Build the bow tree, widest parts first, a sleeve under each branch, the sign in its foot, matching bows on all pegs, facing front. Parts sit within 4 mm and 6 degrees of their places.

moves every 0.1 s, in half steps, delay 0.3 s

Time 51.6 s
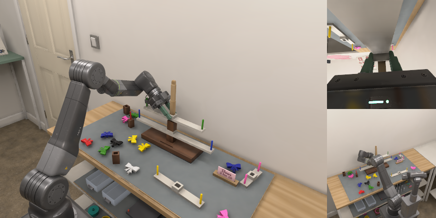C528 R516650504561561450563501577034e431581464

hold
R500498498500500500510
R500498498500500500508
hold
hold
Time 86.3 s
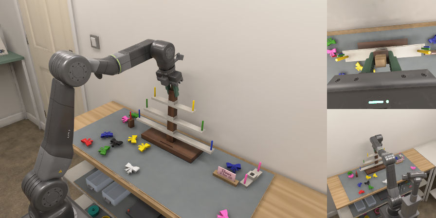C528 R515620505522594527578500437032e428565434

R499498498500500500509
hold
hold
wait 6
R495486497500500500505
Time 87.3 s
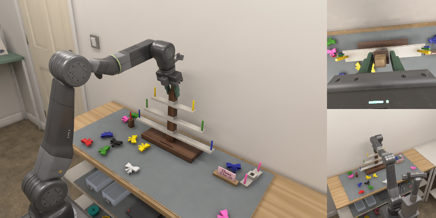C528 R515620505522594527578500437041e428565434

R492470492
R488454483
R490450475
R499464456
R511488439
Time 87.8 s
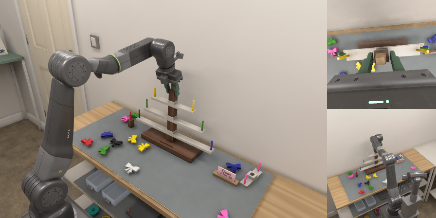C528 R514617504522594527578500437041e427565433

R531514417
R548538401
R563554398503502497500
R572560405508504494500
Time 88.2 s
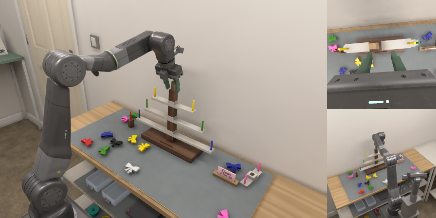C528 R514611496522594527578500437046e425563429

R580566413511506488500
R586568421514508485500
R590570428517510482500
R593570433519512480500
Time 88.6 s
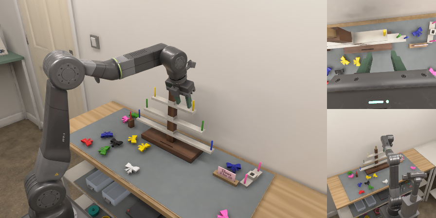C528 R529623473525592530577501436046e429563421

R596572438519512480500
R599572444518510480500
R600574449515510483500
R601576453514508485500
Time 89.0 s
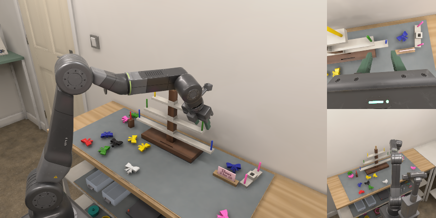C528 R549638458539583540572500430046e440566418

R601580460511506490500
R598582463506504493500
R592582470
R582580477
